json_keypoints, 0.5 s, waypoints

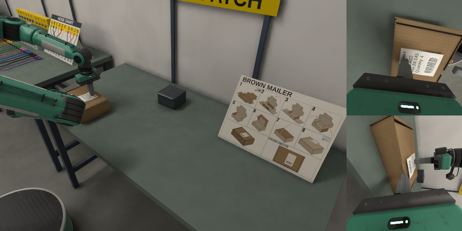R 470 -24 88, 92 -3 -39, 38 -2 92, 0. L 629 -30 89, 0 0 -100, -100 5 0, 0. Base. Camera 119 -1120 758, 58 56 -59, 68 -73 -1
{"right": {"points": [359.6, -20.8, 134.2, 466.4, -24.2, 78.7, 474.1, -24.6, 97.2]}, "left": {"points": [628.8, -29.1, 209.5, 619.2, -29.2, 89.4, 639.2, -30.1, 89.5]}, "base": [0.0, 0.0, 0.000]}

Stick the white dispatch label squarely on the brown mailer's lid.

{"right": {"points": [376.2, -21.6, 110.9, 478.0, -24.9, 46.6, 487.2, -25.3, 64.3]}, "left": {"points": [619.1, -27.5, 203.2, 609.1, -27.7, 83.2, 629.4, -28.7, 83.2]}, "base": [0.1, 0.0, 0.000]}
